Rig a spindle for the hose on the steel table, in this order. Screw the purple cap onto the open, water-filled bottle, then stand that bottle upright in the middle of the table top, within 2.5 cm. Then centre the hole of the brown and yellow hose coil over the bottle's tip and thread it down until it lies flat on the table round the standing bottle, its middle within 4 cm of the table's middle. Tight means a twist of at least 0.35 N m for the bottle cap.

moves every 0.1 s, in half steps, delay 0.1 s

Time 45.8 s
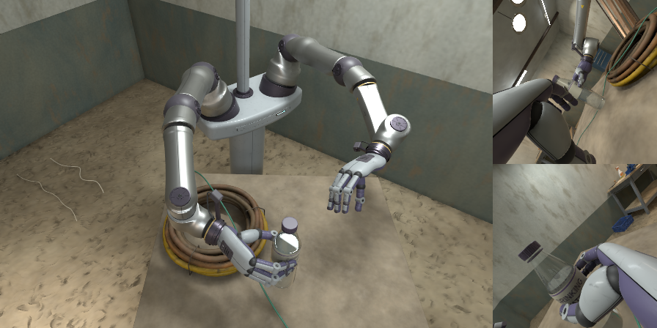C545 R524676350596524516517500401053t517518636i526587638m505588638r485588634 L566679386482576438577550539090t516502637i527396638m506395638r483395634

R498530498500502500500
R500516500
R500510500
hold
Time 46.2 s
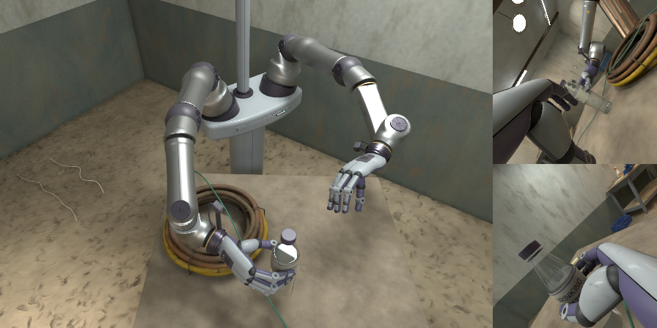C545 R524682349596524515516500401053t518519636i526588638m506588638r485588634 L566679386482576438577550539090t516502637i527396638m506395638r483395634

Rt501533492i499482497
hold
hold
R500498500500500500500
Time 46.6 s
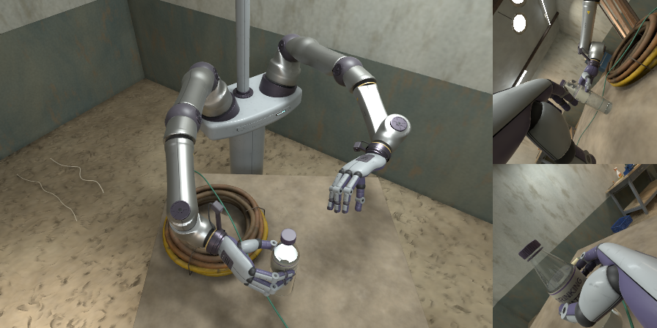C545 R523682349596524515516499401053t518518637i526588638m505588638r485587634 L566679386482576438577550539090t516502637i527396638m506395638r483395634

hold
R500500500
hold
R500498500
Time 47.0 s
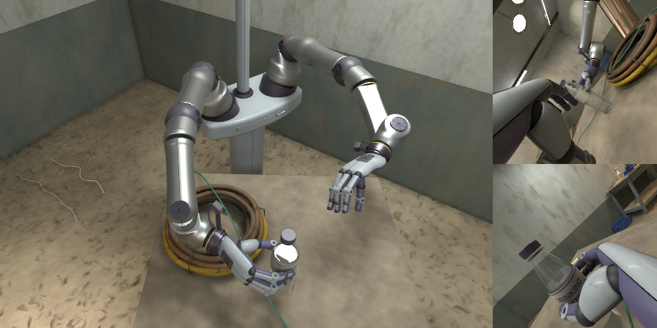C545 R523682349596523515516499401053t518518637i526588638m505588638r485587634 L566679386482576438577550539090t516502637i527396638m505395638r483395634

hold
Rt500533491i499482497
hold
R500500500t500524495i500487498m500492498r500496500
Rt500507500i500496500m500498500r500499500
